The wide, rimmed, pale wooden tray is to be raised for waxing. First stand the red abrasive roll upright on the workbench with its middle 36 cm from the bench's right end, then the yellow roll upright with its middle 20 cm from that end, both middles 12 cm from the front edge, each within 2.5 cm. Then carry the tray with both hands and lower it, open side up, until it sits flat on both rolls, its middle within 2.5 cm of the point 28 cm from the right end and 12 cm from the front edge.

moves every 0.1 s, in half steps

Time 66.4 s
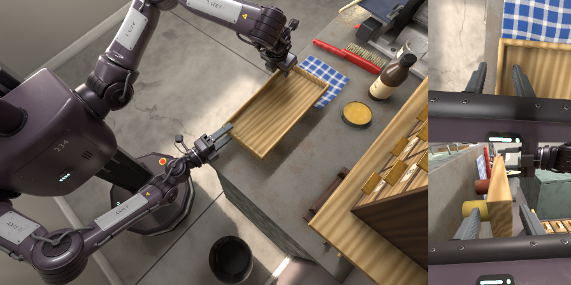C566 R499674335580500560500400500062e402634244 L545674391524594524571500430040e458592397

R487498493e502490501 L496486499
R477498484e499482492 L494468498
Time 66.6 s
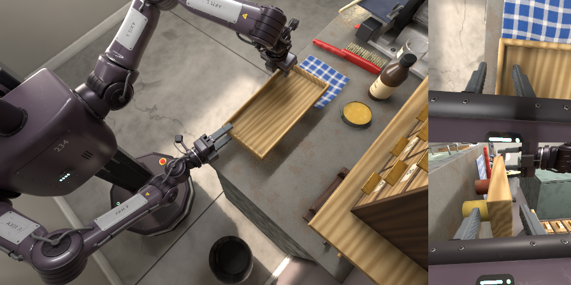C566 R498675335580500561500400500062e402633244 L545673391524594524571500430040e458591397

R461496469e491474481 L491442496e490468480
R443498459e486462475 L482424494e481452472
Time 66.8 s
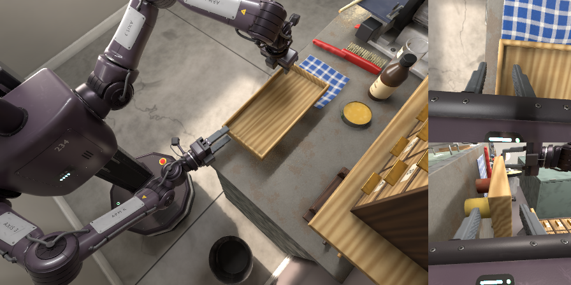C566 R496675333580500560500400500062e401629241 L544670391524594524571500430040e457588395

R437496454e486454478 L468420497e471456482
R440498457e488456486 L459432502
